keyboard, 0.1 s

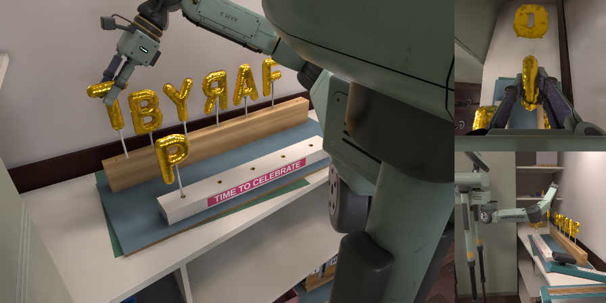R -269 262 667, -59 74 -33, -49 -1 87, 24. Camera 544, -3 53 85, 100 6 0

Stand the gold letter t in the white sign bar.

> d23 f3 w6 x9
